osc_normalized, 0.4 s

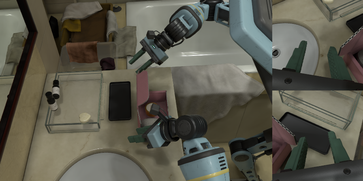R 597 -240 132, 77 26 -58, 50 -81 30, 39. L 607 78 130, 75 -31 -58, -55 -78 -29, 40. Base. Camera 590 630 970, 1 -66 -75, -100 4 -5

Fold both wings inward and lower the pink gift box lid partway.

[0.011, 0.000, 0.002, -0.004, 0.000, 0.008, 0.29, 0.009, -0.004, 0.001, -0.004, -0.002, -0.006, 0.28, 0.000, 0.000, 0.000]
